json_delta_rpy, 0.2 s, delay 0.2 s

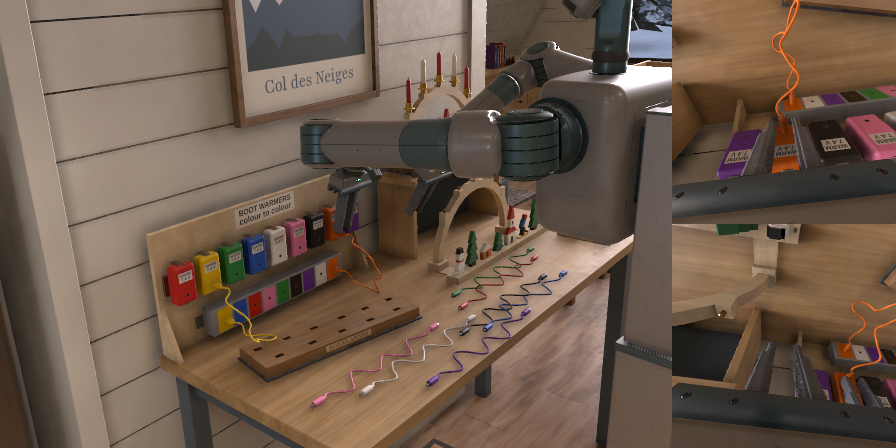R 648 -131 194, 50 4 -87, -8 100 0, 26. L 743 54 173, 26 3 -96, -11 99 0, 26. Base. Camera -570 1235 784, 71 -63 -32, -67 -74 -5

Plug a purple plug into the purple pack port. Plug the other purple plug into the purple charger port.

{"right": {"position": {"x": -27.5, "y": 1.6, "z": -6.5}, "rotation": {"roll": 0.1, "pitch": 0.4, "yaw": -3.5}}, "left": {"position": {"x": -37.4, "y": 9.8, "z": -9.3}, "rotation": {"roll": 0.2, "pitch": -0.9, "yaw": 3.6}}, "base": {"forward": -0.3, "left": 0.0, "turn_left": 0.0}}
